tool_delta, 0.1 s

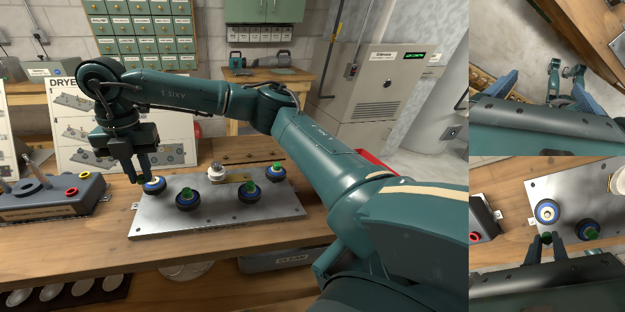R -212 275 321, 0 100 -1, 99 0 16, 21. L -385 80 -25, 0 100 -1, 80 1 60, 110. Base. Head -37 34. Camera 382, 0 56 83, 100 0 0

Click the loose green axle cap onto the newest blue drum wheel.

R524507498500500500479 L500500500 B500500500 E500500
